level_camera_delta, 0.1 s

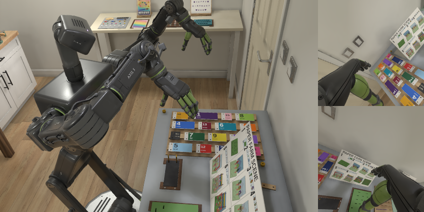R 21 607 743, 0 100 0, 91 0 -41, 96, tips 15 -12 123, 21 106 124, 4 106 125, -13 107 122, -28 104 102. L 122 629 1175, 0 100 0, -91 0 42, 96, tips 15 12 123, 21 -106 124, 4 -106 125, -13 -107 122, -28 -104 102. Base. Camera 1069, -5 63 78, 100 7 0

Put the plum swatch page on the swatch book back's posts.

R500500500 L500500500 B536545524
